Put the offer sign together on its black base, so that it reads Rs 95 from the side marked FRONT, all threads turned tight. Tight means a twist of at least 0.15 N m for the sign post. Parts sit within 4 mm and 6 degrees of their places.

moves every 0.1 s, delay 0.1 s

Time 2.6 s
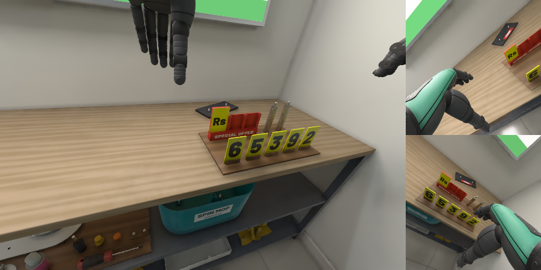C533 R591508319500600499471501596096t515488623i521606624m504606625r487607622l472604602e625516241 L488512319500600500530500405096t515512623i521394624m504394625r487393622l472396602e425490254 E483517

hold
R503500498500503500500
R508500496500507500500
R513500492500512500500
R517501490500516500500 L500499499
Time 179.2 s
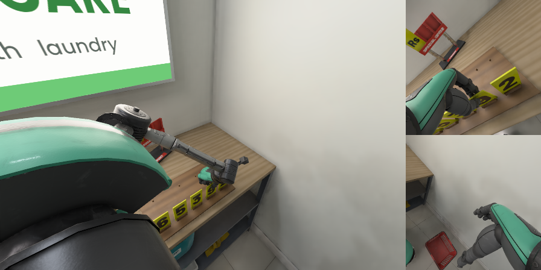C536 R594527218500600500561500579096t515488623i521606624m504606625r487607622l472604602e573524127 L506647359500600499561499421000t515464624i524449625m507449625r490459558l479460553e449557341 E548536

Lr500500499l500500499
hold
hold
Lt500489496
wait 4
L500492500t501489496e501493502
L499482501e496489502
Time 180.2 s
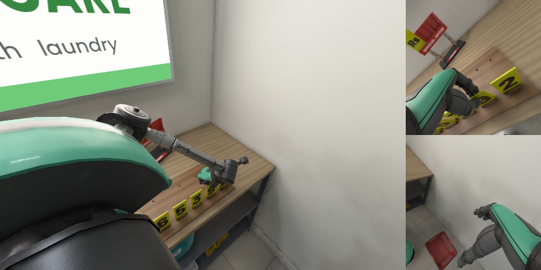C536 R594527218500600500561500579096t515488623i521606624m504606625r487607622l472604602e573524127 L506646359500600499561500421000t515464624i524449625m507449625r490459558l479460552e449556341 E548536

L496469503501499500500
L490460507t500489496
L482455514500498500500
L473456520500496501500
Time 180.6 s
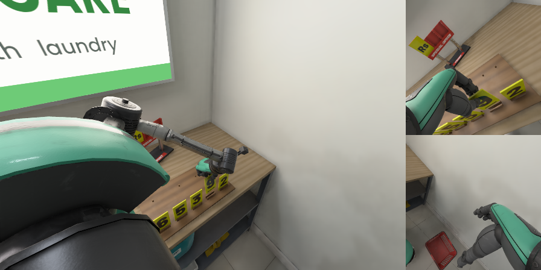C536 R594527218500600500561501579096t515488623i521606624m504606625r487607622l472604602e573524127 L502631362500600500562500421000t515463623i524449625m507449625r490459558l479460552e441549340 E548536

L467459525500495501500
L465463528500495501500
L463466529500495501500
L463467530500495501500
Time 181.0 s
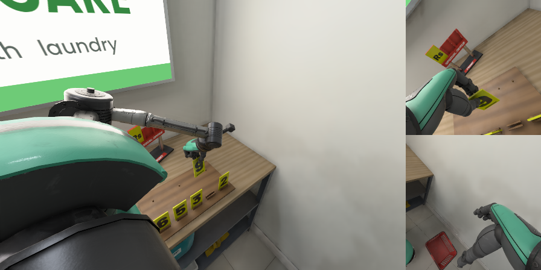C536 R594527218500600500561501579096t515488623i521606624m504606625r487607622l472604602e573524127 L488616372499600500567501426000t515463623i524449625m507449625r490459558l479460552e427542335 E548536

L462468530500495501500
L461469531501495501500
L460471530501495502500
L460472531501494502500
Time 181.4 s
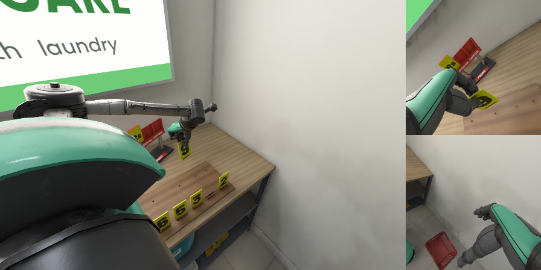C536 R594527218500600500561500579096t515488623i521606624m504606625r487607622l472604602e573524127 L472603385498600501572502431000t515463623i524449625m507449625r490459558l479460552e418538329 E548536

L460473531500494501500
L459475532500494501500
L459476532501494501500
L459476532501495501500
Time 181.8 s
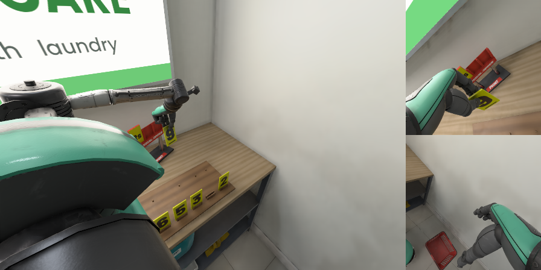C536 R594527218500600500561500579096t515488623i521606624m504606625r487607622l472604602e573524127 L456593398497600500578503438000t515463623i524449625m507449625r490459558l479460552e414536325 E548536

L458477532501495501500
L458478532501494501500
L458479533501494501500
L458482533500494502500
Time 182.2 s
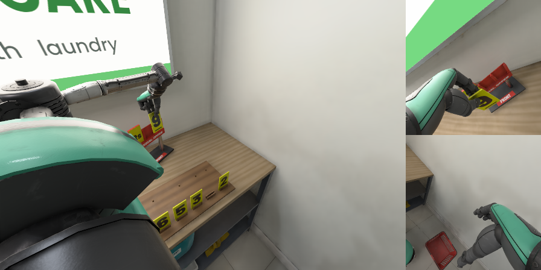C536 R594527218500600500561500579096t515488623i521606624m504606625r487607622l472604602e573524127 L438583411496600500583504444000t515463623i524449625m507449625r490459558l479460552e414535326 E548536

L460486531500494502500
L465492528501495501500
L475501520501497501500
L486511512501498501500
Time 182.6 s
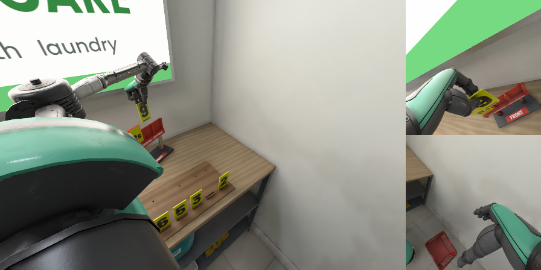C536 R594527218500600500561500579096t515488623i521606624m504606625r487607622l472604602e573524126 L423580422495600499586504450000t515463623i524448625m507449625r490459558l479460552e419536329 E548536

L495517505
L499517501
L501511500
hold
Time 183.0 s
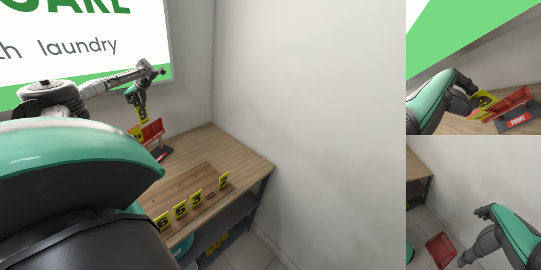C536 R594527218500600500561500579096t515488623i521606624m504606625r487607622l472604602e573524127 L422586424494600500587505451000t515463623i524449625m507449625r490459558l479460552e420537330 E548536

hold
hold
hold
L502502501500501502500
L503505502501502503500
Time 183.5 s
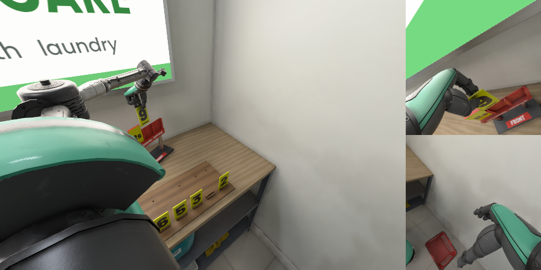C536 R594527218500600500561500579096t515488623i521606624m504606625r487607622l472604602e573524127 L422586424493600500587506450000t515463623i524448625m507449625r490459558l479460552e420537330 E548536

L504508503501502503500
L503507502500501503500
L502505501
hold
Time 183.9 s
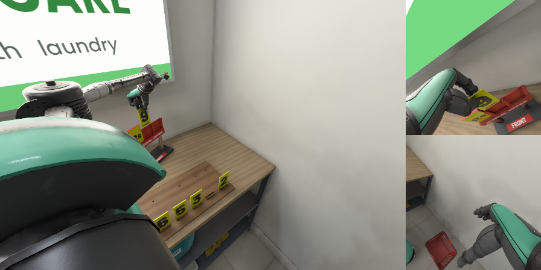C536 R594527218500600500561500579096t515488623i521606624m504606625r487607622l472604602e573524127 L423589425489599501585510449000t515463623i524449625m507449625r490459558l479460552e421538331 E548536

hold
hold
L499502500501501500500
L499506500
L499508500
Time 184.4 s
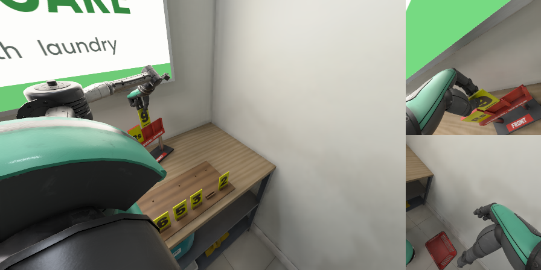C536 R594527218500600500561500579096t515488623i521606624m504606625r487607622l472604602e573524127 L423590425489599502585510448000t515463623i524448625m507449625r490459558l479460552e420538331 E548536

L500508500
L500507500
L501506500
hold
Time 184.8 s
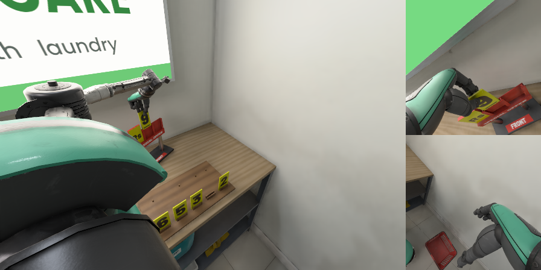C536 R594527218500600500561500579096t515488623i521606624m504606625r487607622l472604602e573524127 L423593425489599502585510448000t515463623i524449625m507449625r490459558l479460552e421538331 E548536

hold
hold
L500505500
L500511500
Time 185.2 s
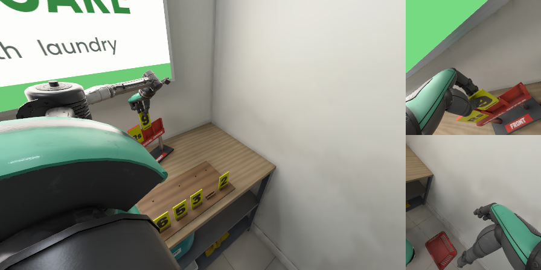C536 R594527218500600500561500579096t515488623i521606624m504606625r487607622l472604602e573524127 L423594425489599502585510448000t515463623i524448625m507449625r490459558l479460552e421538331 E548536

L500516500
L500518501
L500518501
L501517500
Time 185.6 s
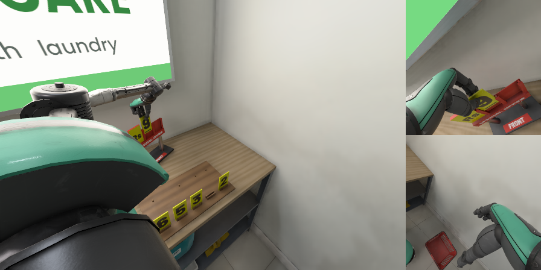C536 R594527218500600500561500579096t515488623i521606624m504606625r487607622l472604602e573524127 L423601425489599502585510448000t515463623i524448625m507449625r490459558l479460552e422539332 E548536

L501514499
L500511500
L500509500
L500507500
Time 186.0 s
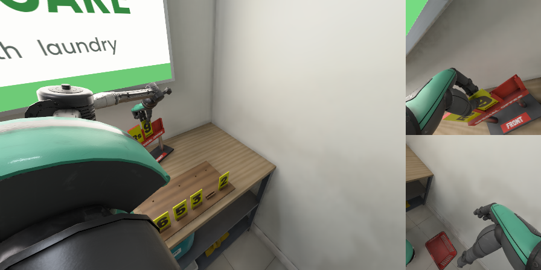C536 R594527218500600500561500579096t515488623i521606624m504606625r487607622l472604602e573524127 L423607425489599501585510448000t515463623i524448625m507449625r490459558l479460552e423540332 E548536

L500504500
hold
L501501500500500499500
hold
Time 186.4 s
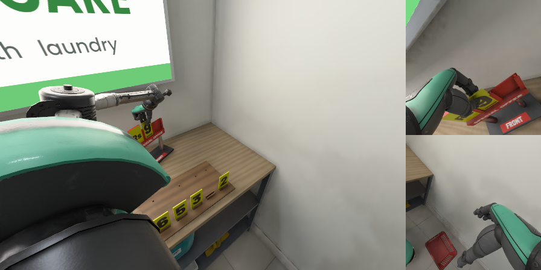C536 R594527218500600500561500579096t515488623i521606624m504606625r487607622l472604602e573524127 L423608425489599502585510448000t515463623i524448625m507449625r490459558l479460552e423541333 E548536

hold
Lt501492498i499504499m499504498
Lt500497499i500501499m500502499
Lt500501500i500499500m500499500
Lt500501500m500499500
Lt500502500i500498500m500498500
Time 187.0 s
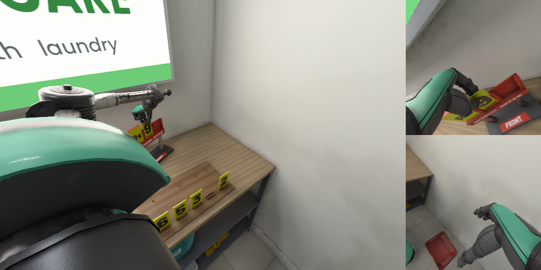C536 R594527218500600500561500579096t515488623i521606624m504606625r487607622l472604602e573524127 L423608425490599502585510448002t515464624i524447625m507448626r490459558l479460552e423541333 E548536

Lt500502500i500498500m500498500
Lt500506500i500493500m500493500r500500501l500500501
Lt500512501i500486500m500485500r500500503l500501504
Li500486500m500486500r500501504l500501503
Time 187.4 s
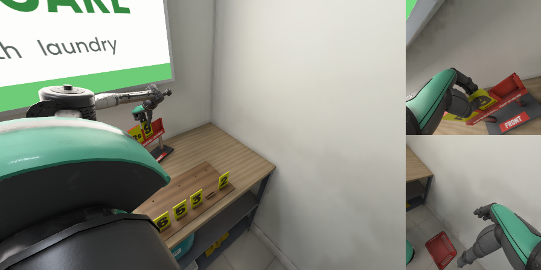C536 R594527218500600500561500579096t515488623i521606624m504606625r487607622l472604602e573524127 L423608425490599502585510448011t515469624i524442625m507443626r490459558l479460553e423541332 E548536

Lt500506501
Lt500501500m499497500r500500502l500500502
Lt500499500r500500502
Lr500500502
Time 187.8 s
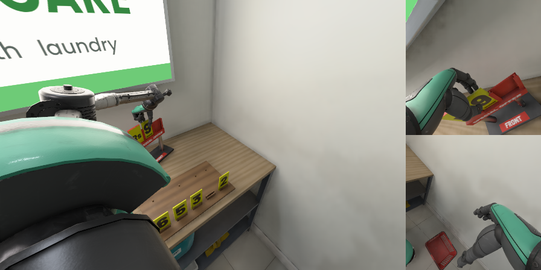C536 R594527218500600500561500579096t515488623i521606624m504606625r487607622l472604602e573524127 L423608425490599502585510448031t515476625i524430625m506431626r490460563l478461557e423541332 E548536

Lr500500502l500500502
Lr500500502
hold
Lr500500502l501500501
Ll501500501
hold
L500499500t500502500i499498500m500498500
L500492499t500503500i499497500m500497500
L501484498i500498500
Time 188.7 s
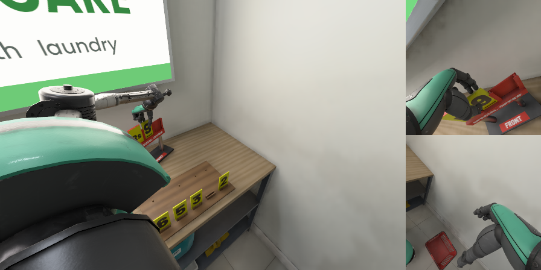C536 R594527218500600500561500579096t515488623i521606624m504606625r487607622l472604602e573524127 L423608425490599502585510448032t515477625i524429625m506430626r490460566l479461559e423540332 E548536

L504475492
L509473484500502500500
L516480473500504499500
L521493463500505499500
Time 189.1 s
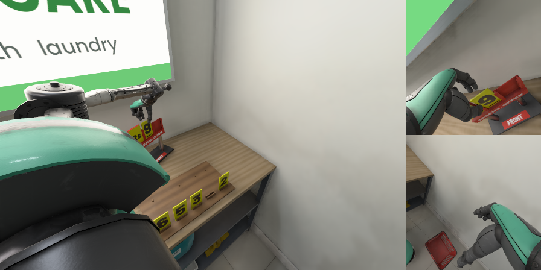C536 R594527218500600499561501579096t515488623i521606624m504606625r487607622l472604602e573524126 L426598420490599502584510447036t515479625i524428625m506428626r490460566l479461559e417536328 E548536

L525507457499505499500
L527517455499505498500
L527524455499505498500e487497487
L527527455498506498500
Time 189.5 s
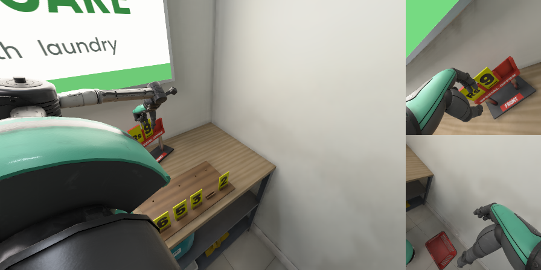C536 R594527218500600499561501579096t515488623i521606624m504606625r487607622l472604602e573524127 L436601403492600503580508441036t515479625i524428625m506428626r490460566l479461559e410533321 E548536

L527528455498506498500
L526529455498505499500
L526529456499505499500
L526530457499505498500
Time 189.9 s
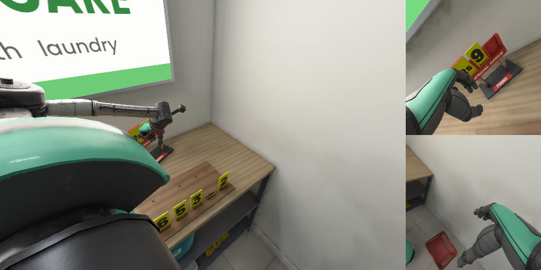C536 R594527218500600499561501579096t515488623i521606624m504606625r487607622l472604602e573524127 L447613385494600502576506435036t515479625i524428625m506428626r490460566l479461559e408533319 E548536

L526530457499505498500
L526529456498505498500
L526527455498506498500
L526526455499506499500
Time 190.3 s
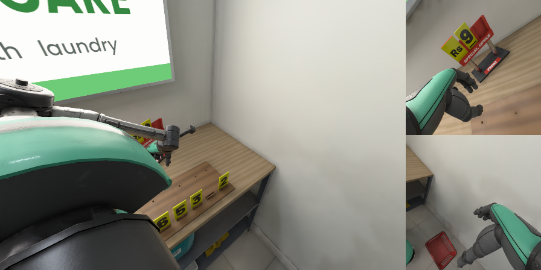C536 R594527218500600500561500579096t515488623i521606624m504606625r487607622l472604602e573524127 L458625367497600502570504429036t515479625i524428625m506428626r490460566l479461559e411534322 E548536

L527524455499506499500
L527523454499505498500
L527519455499505498500
L525515457499505499500
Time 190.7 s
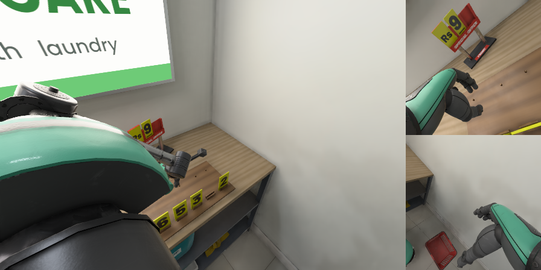C536 R594527218500600500561500579096t515488623i521606624m504606625r487607622l472604602e573524127 L469635348499600501565502424036t515479625i524428625m506428626r490460566l479461559e418541328 E548536

L520508467499504499500
L513504478499503499500
L506501489
hold
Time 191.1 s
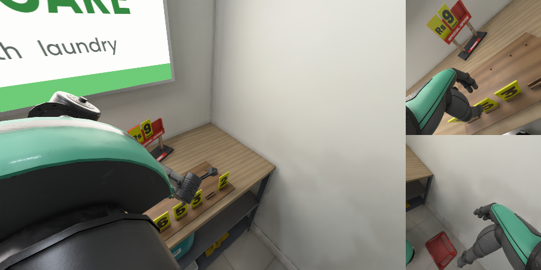C536 R594527218500600500561500579096t515488623i521606624m504606625r487607622l472604602e573524127 L476638336500600501561501420036t515479625i524428625m506428626r490460566l479461559e422546331 E548536

hold
hold
L498505499t500496500i500503500m500504500
L496511497499499500500t500494500i500505500m500506500
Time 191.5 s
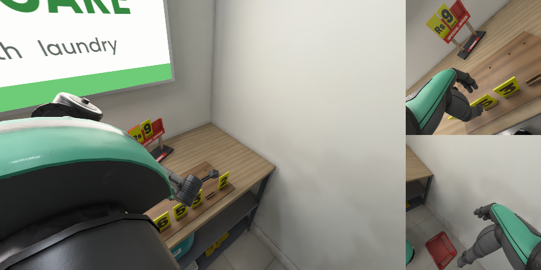C536 R594527218500600500561500579096t515488623i521606624m504606625r487607622l472604602e573524127 L477638335500600500560500420036t515479625i524428625m506428626r490460566l479461559e423546331 E548536

L495516496t500494500i500505500m500506500
L496518497t500495500i500506500m500506500
L498517499t500495500i500506500m500506500
L499513500t500495500i500506500m500506500
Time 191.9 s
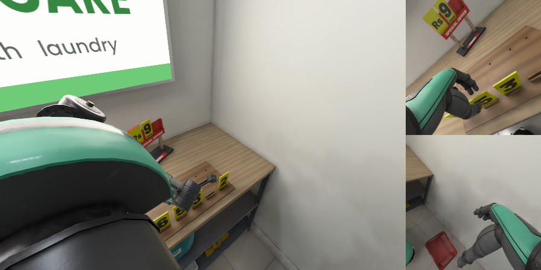C536 R594527218500600500561500579096t515488623i521606624m504606625r487607622l472604602e573524127 L475645334500600499561499421021t515472625i524435626m506436626r490460566l479461559e424549332 E548536

L500507500t500495500i500506500m500506500
Lt500495500i500506500m500506500
Lt500495500i500506500m500506500
Lt500495500i500506500m500506500
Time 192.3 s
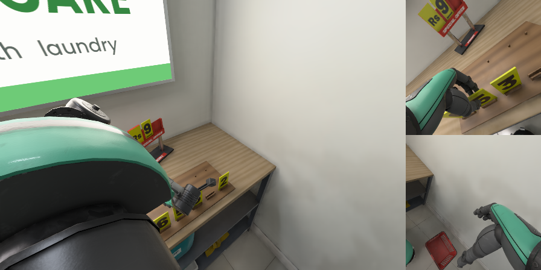C536 R594527218500600500561500579096t515488623i521606624m504606625r487607622l472604602e573524126 L475647334500600499561499421009t515466625i524442626m506443626r490460566l479461559e425550332 E548536

Lt500495500i500506500m500505500
Lt500498499m500502499
Lt500494498i499502499m500503498r500500499
Lt501490496i498503498m500504497r500500497l500500498
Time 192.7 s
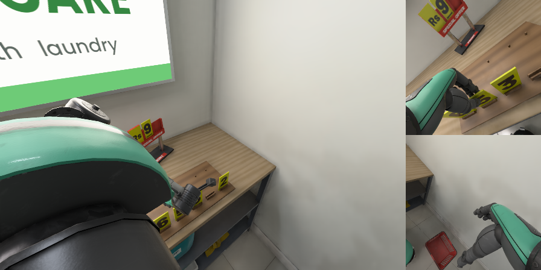C536 R594527218500600500561500579096t515488623i521606624m504606625r487607622l472604602e573524127 L475647334500600499561499421002t515464625i525447626m506447626r490460566l479461559e425550333 E548536

Lt501487495i498504497m500506496
Lt501488496m499505497r500500497l501500497
Li499506498m499506497r500500497
Lr500500497l501499498
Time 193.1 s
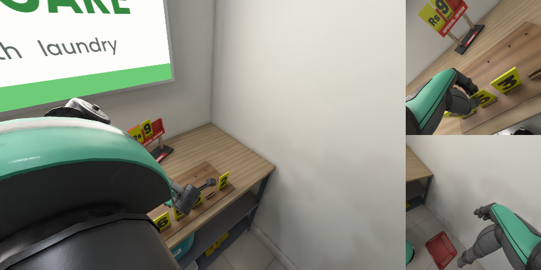C536 R594527218500600500561500579096t515488623i521606624m504606625r487607622l472604602e573524126 L475647334500600499561500421000t515462624i523447625m506447625r490460563l479461557e425550332 E548536

Lr500500497l500500498
hold
Lr500500497l500500498
hold
Lt502488497l500500498
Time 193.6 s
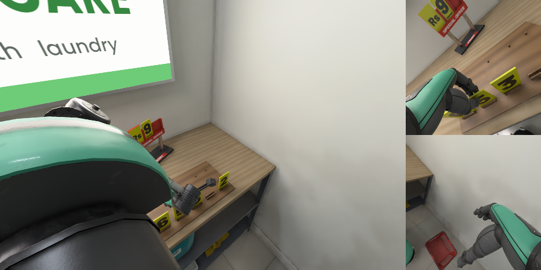C536 R594527218500600500561500579096t515488623i521606624m504606625r487607622l472604602e573524126 L475647334500600499561499421000t515462624i524447626m506447625r491460558l479460553e425550332 E548536

hold
Lt502488496
hold
L500500500
Lt501489496
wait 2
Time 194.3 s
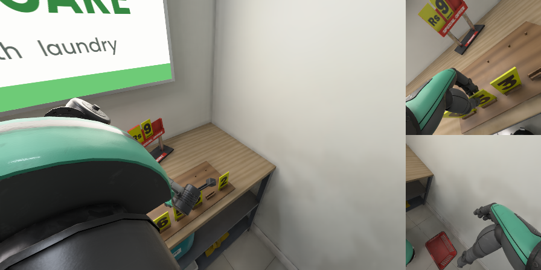C536 R594527218500600500561500579096t515488623i521606624m504606625r487607622l472604602e573524126 L475647334500600499561500421000t515462624i524447626m506447625r491460558l479460552e425550333 E548536

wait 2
L500493500
L500485500
L499478501
L497474503
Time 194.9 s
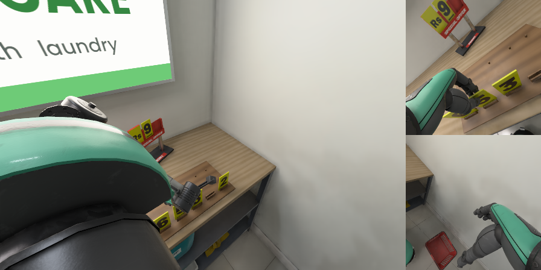C536 R594527218500600500561500579096t515488623i521606624m504606625r487607622l472604602e573524126 L475642334500600499561499421000t515462624i524447626m506447625r491460558l479460552e423547331 E548536

L491471511
L484470521
L478470530e471473476
L475470535500499501500e471476472
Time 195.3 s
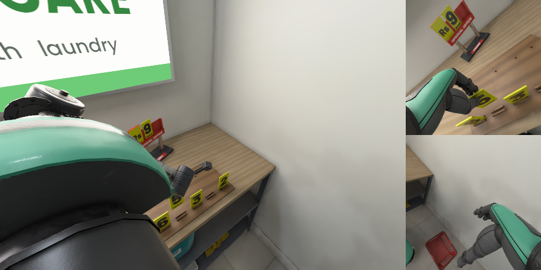C536 R594527218500600500561500579096t515488623i521606624m504606625r487607622l472604602e573524127 L469630342500600499561499421000t515462624i524447626m506447625r491460558l479460552e413537325 E548536

L477468538501496501500
L480464539501493500500
L484463539501493500500
L486463539501494501500
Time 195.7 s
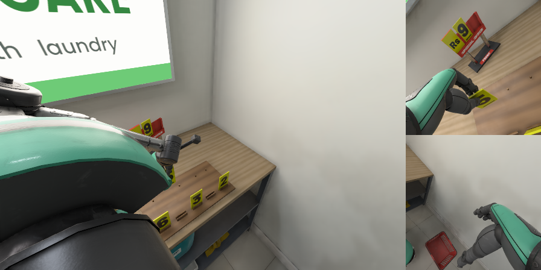C536 R594527218500600500561500579096t515488623i521606624m504606625r487607622l472604602e573524127 L461616357500600500567500426000t515462624i524447626m506447625r491460558l479460552e406530315 E548536

L489462539501495501500
L490462539501495500500
L490463539501495500500
L490465541501495500500
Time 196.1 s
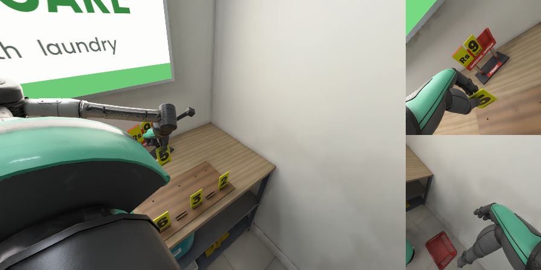C536 R594527218500600500561500579096t515488623i521606624m504606625r487607622l472604602e573524127 L456601374499600501572501431000t515462624i524447626m506447625r491460558l479460552e404529314 E548536

L488468543501495501500
L486471545501495501500
L484477547501495500500
L482481548501495500500
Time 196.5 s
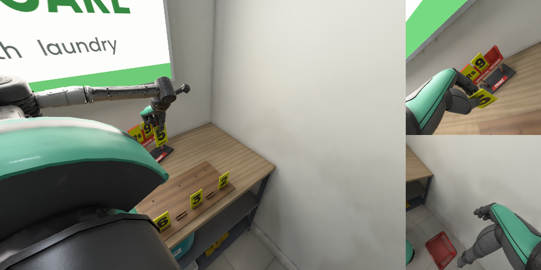C536 R594527218500600500561500579096t515488623i521606624m504606625r487607622l472604602e573524127 L450589392499600501577502436000t515462624i524447626m506447625r491460558l479460552e408531318 E548536

L480484548502495501500
L479486549502495501500
L480487550502495501500
L480487550502494501500
